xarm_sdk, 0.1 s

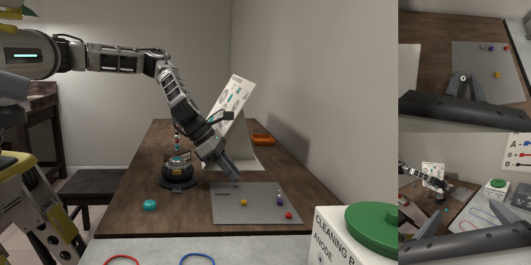R 321 -337 313, 66 65 -38, 73 -68 9, 110. L 579 92 40, 64 -10 -77, -15 -99 0, 23. Base. Camera 544 -606 346, -8 96 -27, 100 8 0
right.set_servo_cartesian([321.0, -336.5, 313.4, 167.1, -66.9, 58.8])
right.set_gripper_position(850)
left.set_servo_cartesian([579.3, 91.6, 39.6, -179.8, -40.0, -8.9])
left.set_gripper_position(181)
base.move(0.0, 0.0, 0.0)

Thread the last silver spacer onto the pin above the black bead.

right.set_servo_cartesian([321.3, -336.5, 313.3, 167.1, -66.9, 58.8])
left.set_servo_cartesian([584.4, 91.1, 26.6, -179.7, -40.0, -9.0])
base.move(-0.3, 0.0, 0.0)
